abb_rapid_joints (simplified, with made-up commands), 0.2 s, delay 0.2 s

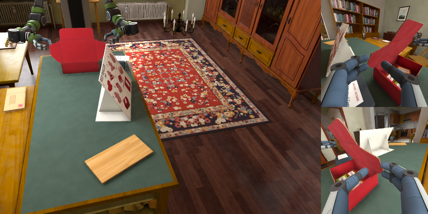R joints 22 31 68 84 -105 14, 729 -252 180, 73 66 -17, 67 -75 0, 28, tips 0 -23 145, 12 22 146, -12 22 146. L joints 15 34 64 85 -102 11, 751 148 195, 69 -71 -14, -72 -70 -2, 28, tips 0 23 145, 12 -22 146, -12 -22 146. Torso joints 566. Base. Camera 2459 -90 942, -74 29 -61, 32 95 6
T_ROB_R: MoveAbsJ [22.0,31.1,68.4,83.8,-105.3,13.8], v10, fine, tool0;
T_ROB_R: g_MoveTo 27.8;
T_ROB_R: Set_thumb [0.0,-22.6,145.4];
T_ROB_R: Set_index [11.5,22.2,146.3];
T_ROB_R: Set_middle [-11.5,22.3,146.4];
T_ROB_L: MoveAbsJ [15.1,33.6,63.6,85.3,-101.7,10.6], v10, fine, tool0;
T_ROB_L: g_MoveTo 28.2;
T_ROB_L: Set_thumb [0.0,23.2,145.2];
T_ROB_L: Set_index [11.5,-22.0,146.3];
T_ROB_L: Set_middle [-11.5,-22.2,146.5];
Set_torso [566.2];
Set_base [0.0,0.0,0.0];

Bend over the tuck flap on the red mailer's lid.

T_ROB_R: MoveAbsJ [12.9,25.2,81.6,75.3,-105.0,28.4], v300, fine, tool0;
T_ROB_R: g_MoveTo 28.3;
T_ROB_R: Set_thumb [0.0,-22.9,145.5];
T_ROB_R: Set_index [11.5,22.1,146.4];
T_ROB_R: Set_middle [-11.5,22.2,146.5];
T_ROB_L: MoveAbsJ [8.8,28.5,86.8,81.1,-94.4,24.1], v500, fine, tool0;
T_ROB_L: g_MoveTo 28.7;
T_ROB_L: Set_thumb [0.0,23.3,145.2];
T_ROB_L: Set_index [11.5,-22.4,146.4];
T_ROB_L: Set_middle [-11.5,-22.1,146.5];
Set_base [-0.1,0.1,0.0];
